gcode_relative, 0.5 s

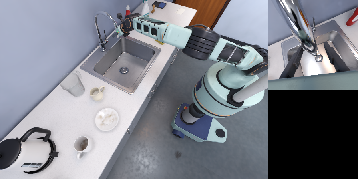R 835 99 1137, 69 -17 -70, -25 -97 0, 60. Camera 346 700 1710, 24 -42 -87, -87 -50 0

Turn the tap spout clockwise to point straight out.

G91 G1 X-81.2 Y21.3 Z48.4
